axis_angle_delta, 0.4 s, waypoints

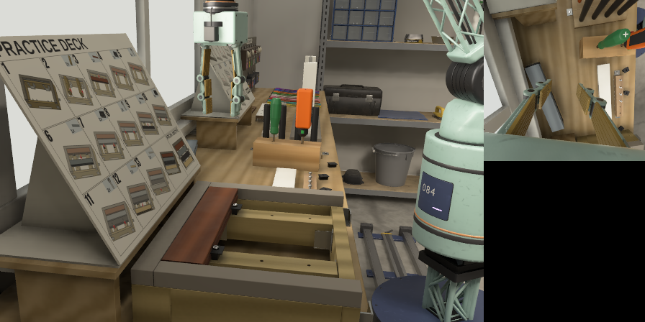R 759 -161 183, -2 0 -100, -69 72 1, 69. Base. Camera 1155 999 388, -35 -89 -28, -93 36 3

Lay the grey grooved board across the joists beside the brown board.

position: 7.3 -1.0 -5.1; rotation: 0.01 -0.04 1.00 25.9
base: 0.0 0.0 0.0
